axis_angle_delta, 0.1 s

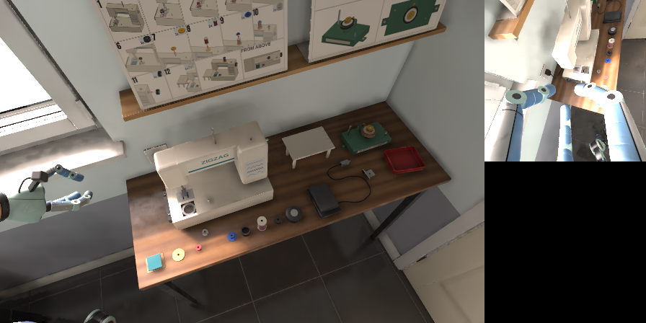R 397 -51 1166, 70 -12 -71, -67 -45 -59, 36, tips 0 -26 146, 22 13 147, -22 13 147. Base. Camera 317 -564 1740, 46 30 -84, 47 -88 -6

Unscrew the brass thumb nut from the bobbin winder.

position: 0.0 0.0 0.0; rotation: 0.81 -0.13 0.58 0.1; gripper: 3.6; index: 0.0 0.0 0.0; middle: 0.0 0.0 0.0
base: -0.8 -3.2 3.5
